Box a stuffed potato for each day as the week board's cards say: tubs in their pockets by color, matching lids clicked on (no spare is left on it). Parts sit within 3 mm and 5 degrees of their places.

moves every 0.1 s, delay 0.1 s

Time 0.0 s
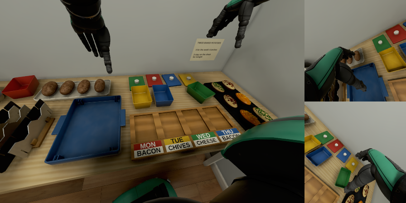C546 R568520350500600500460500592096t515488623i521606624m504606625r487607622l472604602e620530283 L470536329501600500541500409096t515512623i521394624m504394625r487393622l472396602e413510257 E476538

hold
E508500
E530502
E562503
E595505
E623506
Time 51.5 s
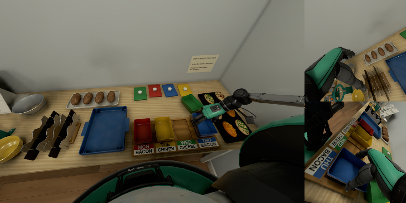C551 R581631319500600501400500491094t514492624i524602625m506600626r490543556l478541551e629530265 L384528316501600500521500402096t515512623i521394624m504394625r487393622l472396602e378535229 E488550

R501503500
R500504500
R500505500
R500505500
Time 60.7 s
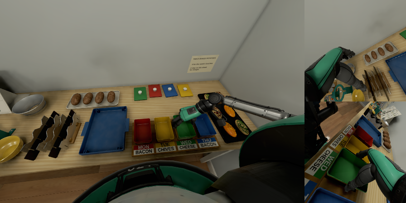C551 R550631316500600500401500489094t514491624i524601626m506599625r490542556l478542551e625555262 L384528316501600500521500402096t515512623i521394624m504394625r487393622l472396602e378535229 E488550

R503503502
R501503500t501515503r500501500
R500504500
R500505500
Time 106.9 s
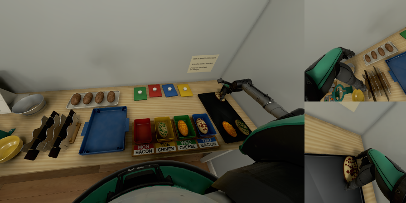C551 R637642381501600499543500590064t515493624i515600625m507543574r490540566l479539560e609568280 L384528316501600500521500402096t515512623i521394624m504394625r487393622l472396602e378535229 E488550

R500505500
hold
hold
hold
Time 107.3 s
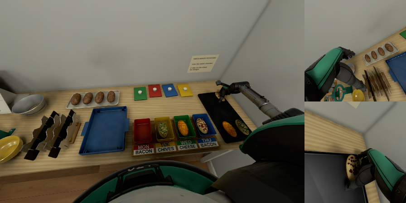C551 R637644381501600499543500590064t515493624i515600625m507543574r490540566l479539560e609568281 L384528316501600500521500402096t515512623i521394624m504394625r487393622l472396602e378535230 E488550

Rt500505500i501495500
hold
Ri500495500
Rt500504500i500495500
Rt500504500i500495500
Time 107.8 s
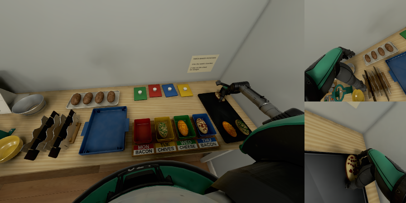C551 R637644381501600499543500590055t515498625i515593625m507543574r490540566l479539560e609568281 L384528316501600500521500402096t515512623i521394624m504394625r487393622l472396602e378535229 E488550

Rt500505500i500495500
Rt500504500i500495500
Ri500497500
Rt500509501i500491501m500500498r500501498l500501498
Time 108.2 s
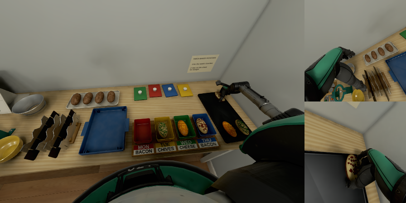C551 R637644381501600499543500590050t515501624i515589625m507543574r490540566l479539560e609568280 L384528316501600500521500402096t515512623i521394624m504394625r487393622l472396602e378535229 E488550

Rt500516500i501484500m500500497r500500497l500500497
Rt501518500i501483500m500500497r500500497l501500497
Rt501519500i501482499m500500497r500500497l501500497
Rm500500497r500500497
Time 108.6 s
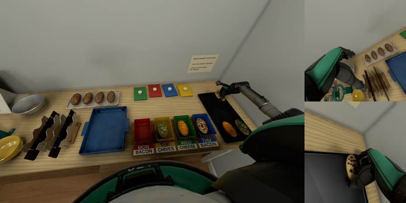C551 R637644381501600499543500590047t515504625i515587626m507543571r490540563l479539557e609568281 L384528316501600500521500402096t515512623i521394624m504394625r487393622l472396602e378535229 E488550

Rm500500497r500500497l500500498
Rm500500497r500500497l500500498
hold
Rm500500497r500501497l500501498
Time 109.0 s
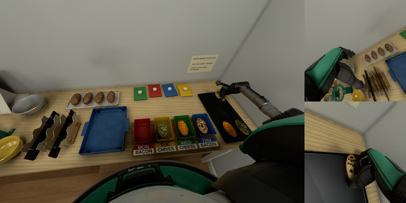C551 R637644381501600499543500590046t515504625i515587625m507543567r490540560l479539554e609568280 L384528316501600500521500402096t515512623i521394624m504394625r487393622l472396602e378535229 E488550

R500497500
R500493500
R499486499m500501498r499501499l500501499
R497478498
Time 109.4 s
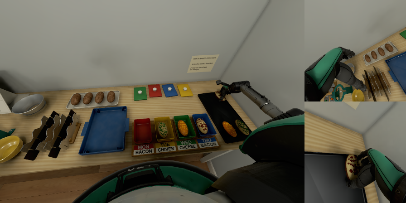C551 R637642381501600499543500590046t515504625i515587625m507544564r490541557l479540552e610568279 L384528316501600500521500402096t515512623i521394624m504394625r487393622l472396602e378535229 E488550

R491470495
R480466490500501500500m500501499r500501499l500501499
R469469484e523479479
R459477479e520478481
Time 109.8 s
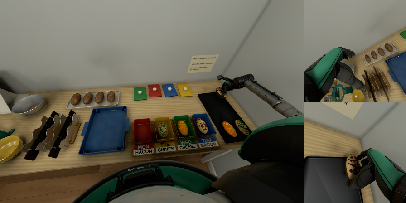C551 R629628377502600500544499590047t515504625i515587625m507545562r490542556l478542551e619561272 L384528316501600500521500402096t515512623i521394624m504394625r487393622l472396602e378535229 E488550

R452486476
R450492475499501501500
R451497475
R451500475
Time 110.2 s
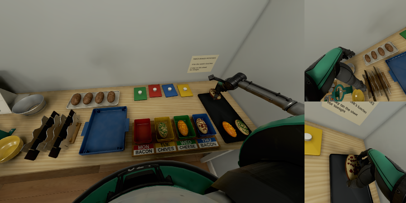C551 R611624368502600500545499589047t515504625i515587625m507545562r490542556l478542551e623556267 L384528316501600500521500402096t515512623i521394624m504394625r487393622l472396602e378535229 E488550

R450500475499501500500t503518500r500501500
R450500475
R451500475499501501500
R451500475
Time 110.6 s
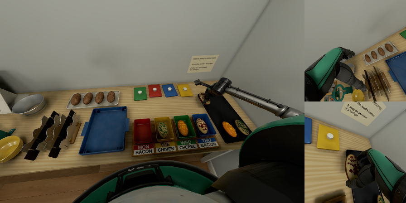C551 R590624358502600500546499589047t516504625i515587625m507545562r490543556l478542551e623557265 L384528316501600500521500402096t515512623i521394624m504394625r487393622l472396602e378535229 E488550

R452500476e490519503
R452500476500501500500t501519499e487522505
R451499476e483526505
R451499476e479527506
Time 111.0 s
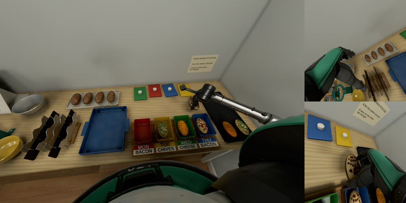C551 R567624346502600500548499588047t516504624i515587625m507545562r490543556l478542551e617568266 L384528316501600500521500402096t515512623i521394624m504394625r487393622l472396602e378535230 E488550

R452500476499501500500
R452500476t500518500
R451499476
R451499476500501500500
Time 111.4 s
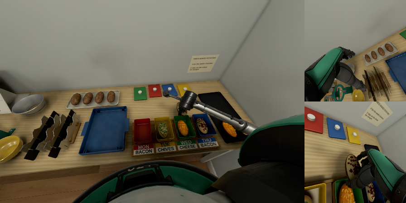C551 R548624337502600500549499587047t516504624i515587625m507545562r490543556l478542551e609578268 L384528316501600500521500402096t515512623i521394624m504394625r487393622l472396602e378535230 E488550

R452500476
R452500476e464521508
R452500476499501500500e462518509
R452500477
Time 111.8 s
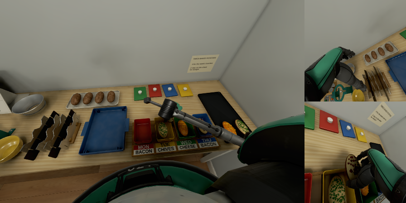C551 R527624326502600500550499587047t515504624i515587625m507545562r490543556l478542551e594589270 L384528316501600500521500402096t515512623i521394624m504394625r487393622l472396602e378535230 E488550

R451500477e454520497
R452500477500500501500e444528473
R455500478500501501500e442526460
R460502479e450516466
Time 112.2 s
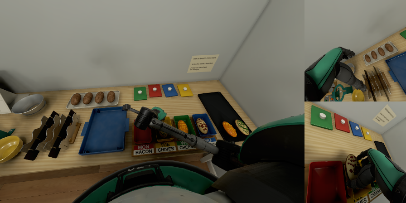C551 R506624316502600499551500586047t515504624i515587625m507545562r490543556l478542551e573598267 L384528316501600500521500402096t515512623i521394624m504394625r487393622l472396602e378535229 E488550

R466503483e462507476
R476506488e475503483
R486505493
R495503497
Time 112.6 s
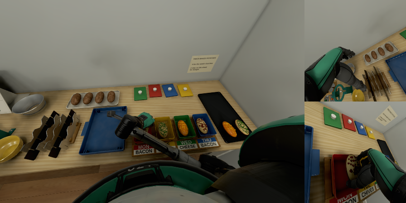C551 R493626310502600499551500586047t515504624i515587625m507545562r490543556l478542551e556603256 L384528316501600500521500402096t515512623i521394624m504394625r487393622l472396602e378535230 E488550

hold
hold
R500499500500501500500
hold
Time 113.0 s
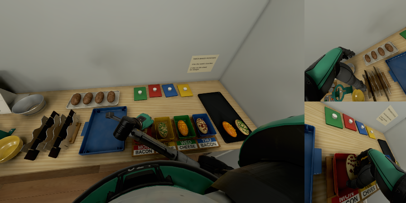C551 R493627309502600499551500586047t515504624i515587625m507545562r490543556l478542551e554603255 L384528316501600500521500402096t515512623i521394624m504394625r487393622l472396602e378535229 E488550

hold
R499505499500501500500
R498512497500502500500
R498520497500502500500
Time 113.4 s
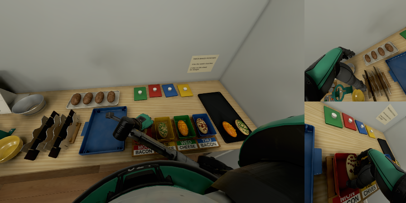C551 R492629309502600499553500585047t515504624i515587625m507545562r490543556l478542551e554603254 L384528316501600500521500402096t515512623i521394624m504394625r487393622l472396602e378535229 E488550

R499523499
R500522500
R500518500
R500512500
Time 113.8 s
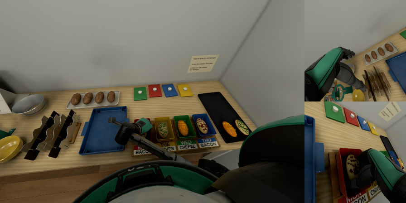C551 R492638309502600499554500584047t515504624i515587625m507545562r490543556l478542551e554603253 L384528316501600500521500402096t515512623i521394624m504394625r487393622l472396602e378535229 E488550

R500507500
hold
R500501500
hold
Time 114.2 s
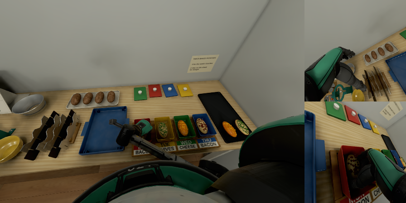C551 R492641309502600499554500584047t515504624i515587625m507545562r490543556l478542551e555603252 L384528316501600500521500402096t515512623i521394624m504394625r487393622l472396602e378535229 E488550

hold
R501498500
hold
R501498501t503518500
R501499501
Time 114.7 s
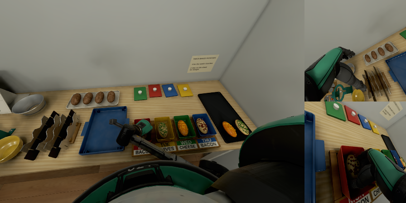C551 R492641309502600499554500584047t515504624i515586625m507545562r490543556l478542551e555603252 L384528316501600500521500402096t515512623i521394624m504394625r487393622l472396602e378535229 E488550

R501500501
R501501500
R501500500500501500500
R500500500t500518500
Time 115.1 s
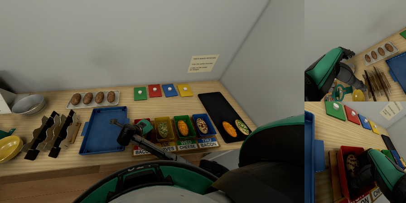C551 R492641309502600499554500584047t517504624i515586625m507545562r490543556l478542551e555603252 L384528316501600500521500402096t515512623i521394624m504394625r487393622l472396602e378535229 E488550

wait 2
Rt501514500i501487500
Rt500505500i500496500
Rt500499500i500501500
Rt500499500i500501500
Rt500498500i500501500
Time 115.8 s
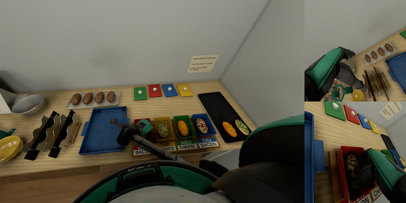C551 R492641309502600499555500584050t516502624i515589625m507545562r490543556l478542551e555603252 L384528316501600500521500402096t515512623i521394624m504394625r487393622l472396602e378535229 E488550

Rt500498500i500501500
Rt500495500i500507500m500499502r500499501l500499501
Rt500491500i500513500m500499506r500498504l500500503
Rt500493500i500510500l500499504
Rt500497500i500504500m500500506r500499507l501497504
R501498500m500500506l501498505
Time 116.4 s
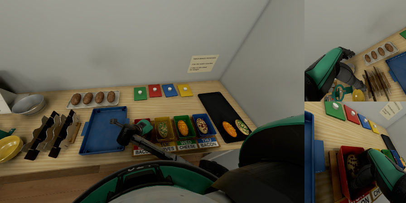C551 R492641309502600499554500584064t515493624i516600626m507544568r490541560l478541554e555603252 L384528316501600500521500402096t515512623i521394624m504394625r487393622l472396602e378535229 E488550

R501492500r500500504
R501485500m500500503r500500502
R500476500r500500502l500500502
R500467500m500500501e496499509
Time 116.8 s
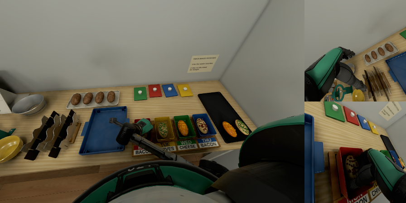C551 R492637309502600499555500584064t515493624i515600626m507544573r490541565l479539559e554603252 L384528316501600500521500402096t515512623i521394624m504394625r487393622l472396602e378535229 E488550

R500459500e488499500
R503456501500499500500e478500482
R517466502e491501478
R535480503500498499500e515503486
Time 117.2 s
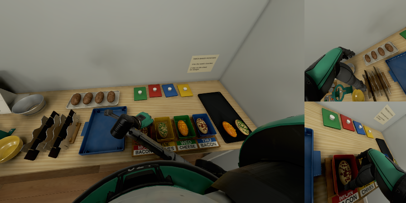C551 R493619309501600499554500584064t515493624i515601625m507544574r490541566l478539560e549603248 L384528316501600500521500402096t515512623i521394624m504394625r487393622l472396602e378535229 E488550

R546491504501498499500
R549499505501498500500
R547505505500498500500
R541511504500498500500
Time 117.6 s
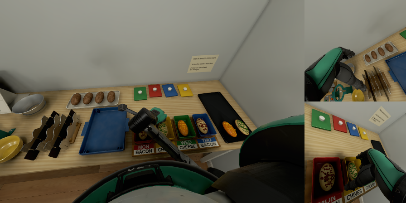C551 R510616311501600500552500586064t515493624i515601625m507544574r490541566l478539560e560604245 L384528316501600500521500402096t515512623i521394624m504394625r487393622l472396602e378535229 E488550

R524521502
R508529500
R501528500e510498494
R500520500
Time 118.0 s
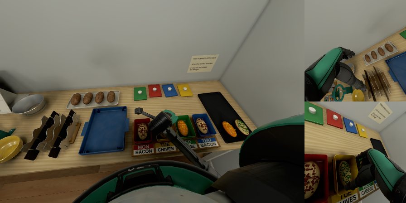C551 R521625312501600499550500587064t515493624i515601625m507544574r490541566l478539560e571603238 L384528316501600500521500402096t515512623i521394624m504394625r487393622l472396602e378535230 E488550

R500510500
R500503500
hold
hold
